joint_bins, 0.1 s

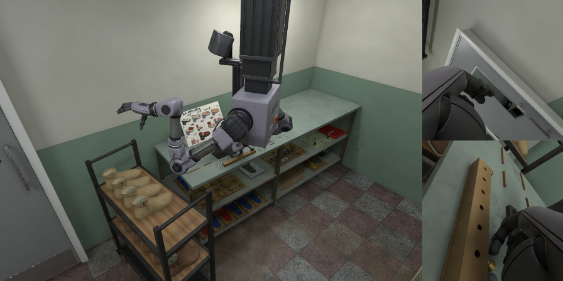R joints -32 31 92 60 -21 -66, 267 -432 2, 22 -22 -95, 80 60 4, 11, tips 15 28 109, 23 65 110, 5 44 74, -11 40 66, -27 38 60. L joints 44 12 138 1 -105 0, 513 339 673, 63 20 -75, -77 -1 -64, 96, tips 15 12 123, 26 -105 124, 5 -106 125, -16 -106 122, -40 -102 103. Torso joints 658. Base. Camera -308 1156 1232, 38 -75 -54, -90 -43 -3

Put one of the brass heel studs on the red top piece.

128 128 127 129 128 126 30 128 128 128 128 128 128 128 128 128 128 128 128 128 128 128 128 128 128 128 128 128 255 128 128 128 128 128 128 128 128 128 128 128 128 128 128 128 128 128 128 128
